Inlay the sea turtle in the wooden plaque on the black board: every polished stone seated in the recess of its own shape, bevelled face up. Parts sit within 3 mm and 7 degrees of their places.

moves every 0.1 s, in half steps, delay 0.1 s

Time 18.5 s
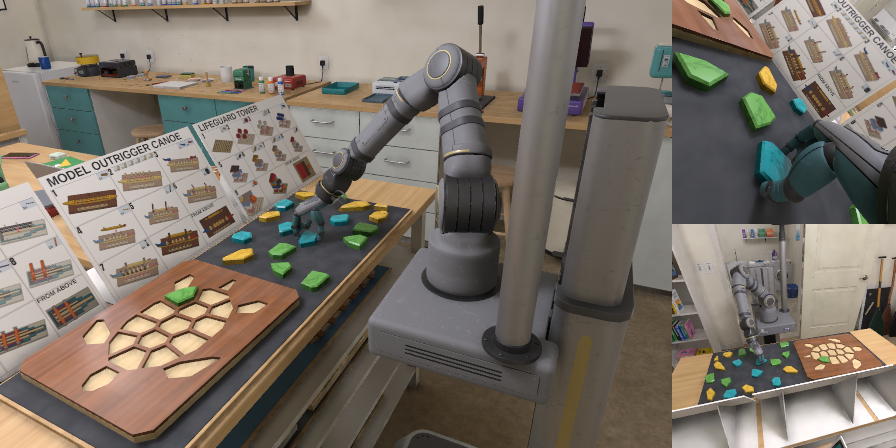C526 R480642522500600500403500522026t513512605i513564606m505536562e557542493

Rt501513498
Rt501515498i502486497m500500497
Ri501486497
R500488500m500500497
R499470498
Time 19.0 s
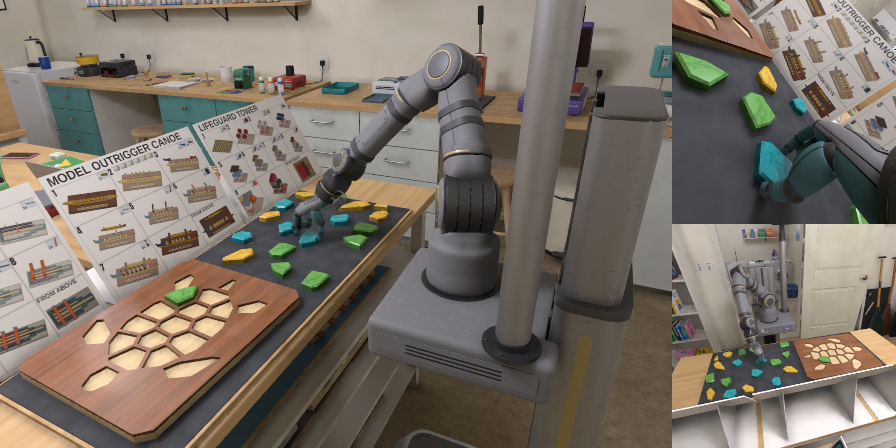C526 R480642522500600500403500522025t513512604i513561605m505536558e557542493

R494452492500508500500
R486440480502518499500m500500498
R476442468499528498500
R470454457499534498500
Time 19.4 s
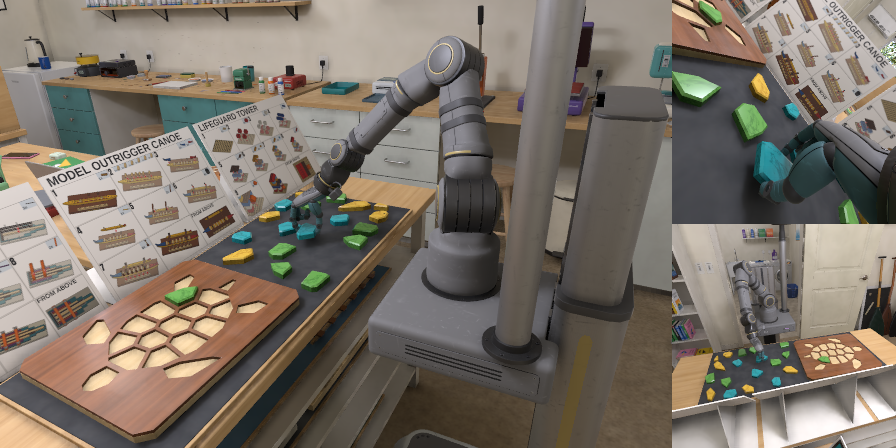C526 R478635520500600500404500528025t513511605i512561605m505537555e556538487

R466466453499540498500m500501498
R466474453502540499500
R468478459503536500500
R473484465501530502500
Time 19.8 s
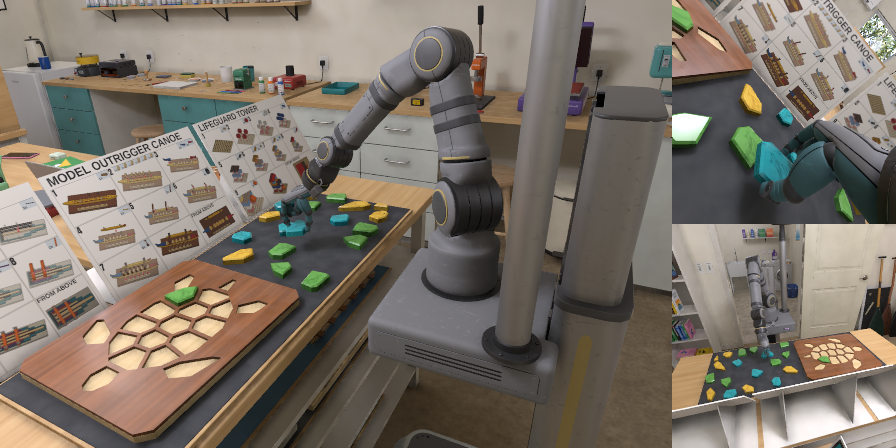C526 R473630513501600499412502547025t513512605i512561605m505537553e547531472

R476490468500528503500
R479494471498526501500
R479496471500526500500
R479496471500524500500e472502450
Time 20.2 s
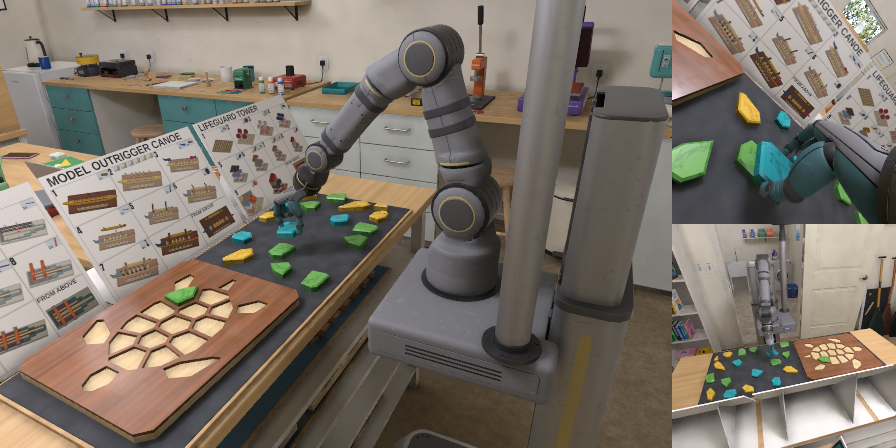C526 R470629507500600499420501560025t513512605i512561605m505538553e540530461

R477496472501524502500e473504452
R469496463501534502500e468508443
R461498449500546500500e458514428
R449496436503558500500e452522417
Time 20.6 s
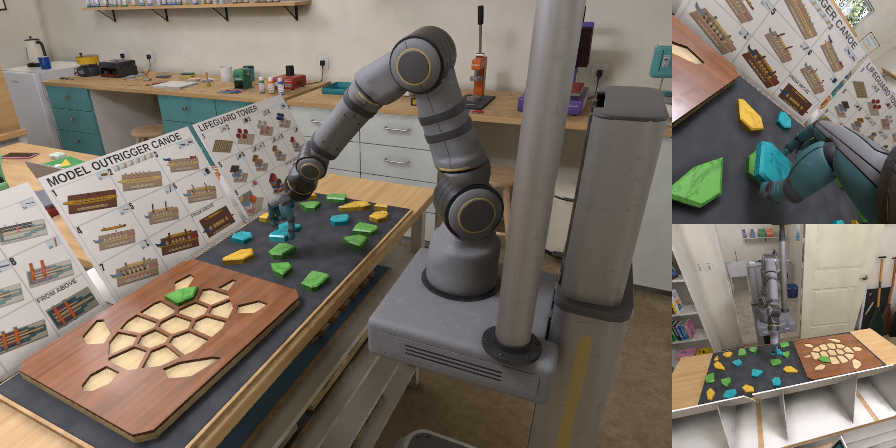C526 R466629502500600499431501572025t513512605i512561605m505538553e536530453

R439494420503570500500e444534411
R429494408503580500500
R425496396501588502500
R422500390501592502500
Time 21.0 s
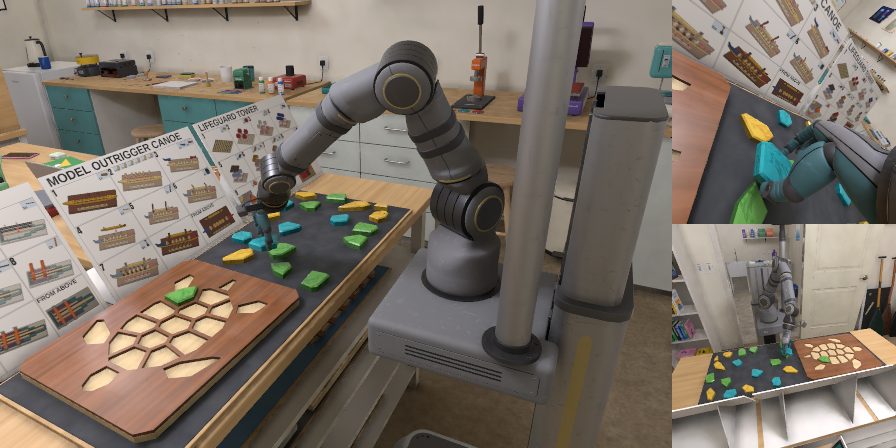C526 R456628489500600500464501593025t513512605i512561605m505538553e527535440

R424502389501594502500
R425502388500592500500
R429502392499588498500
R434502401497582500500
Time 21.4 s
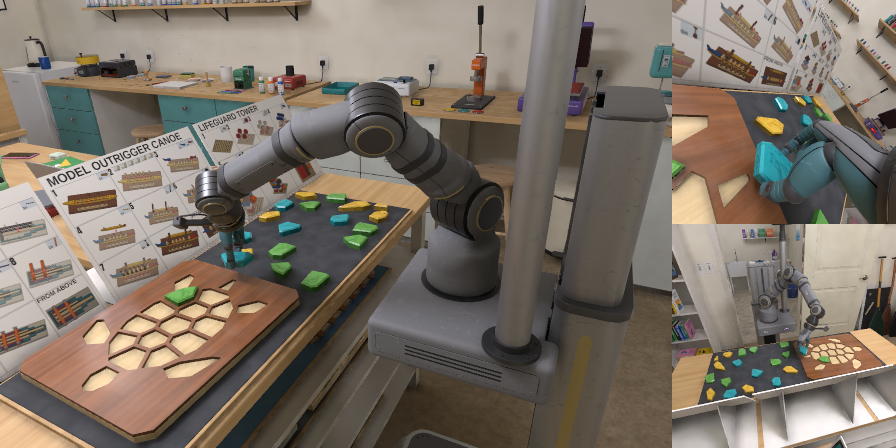C526 R443628472499600501515499599025t513512605i512561605m505538553e514548429

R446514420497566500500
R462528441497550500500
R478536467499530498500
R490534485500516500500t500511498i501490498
